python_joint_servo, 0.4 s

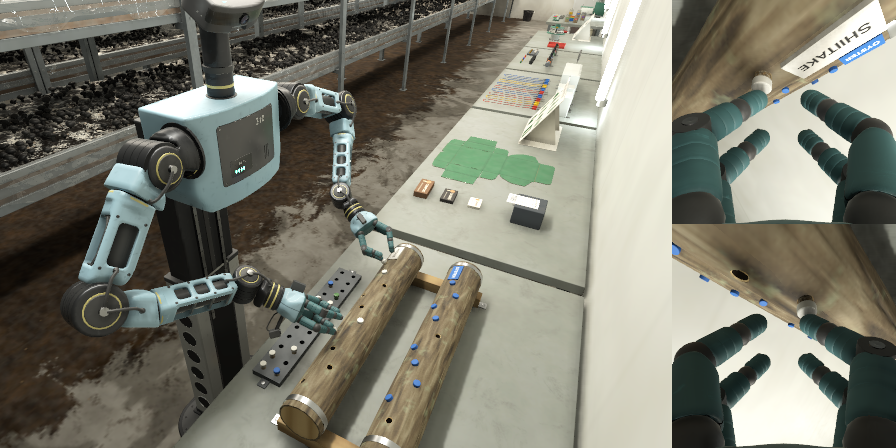R joints 6 53 -69 123 -47 -45 -34, 393 -95 154, 84 36 -40, -53 71 -47, 24, tips 19 -20 131, 19 20 130, -19 20 131, -19 -20 131. L joints 8 76 -70 123 -64 -37 -2, 394 219 154, 84 -35 -40, 52 71 47, 24, tips 19 20 131, 19 -20 131, -19 -20 131, -19 20 131. Torso joints 890. Base. Camera 720 -733 898, -38 74 -55, 88 47 3
right.servo_j([0.110, 0.927, -1.199, 2.155, -0.819, -0.784, -0.591])
right.gripper.move(0.024)
right.move_thumb(0.019, -0.020, 0.131)
right.move_index(0.019, 0.020, 0.130)
right.move_middle(-0.019, 0.020, 0.131)
right.move_ring(-0.019, -0.020, 0.131)
left.servo_j([0.139, 1.333, -1.227, 2.153, -1.115, -0.638, -0.029])
left.gripper.move(0.024)
left.move_thumb(0.019, 0.020, 0.131)
left.move_index(0.019, -0.020, 0.131)
left.move_middle(-0.019, -0.020, 0.131)
left.move_ring(-0.019, 0.020, 0.131)
torso.move(0.890)
base.move(0.000, 0.000, 0.000)

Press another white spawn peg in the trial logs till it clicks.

right.servo_j([0.140, 0.885, -1.190, 2.067, -0.807, -0.738, -0.580])
right.gripper.move(0.025)
right.move_thumb(0.019, -0.021, 0.131)
right.move_index(0.019, 0.021, 0.131)
left.servo_j([0.166, 1.269, -1.216, 2.068, -1.100, -0.592, -0.042])
torso.move(0.889)
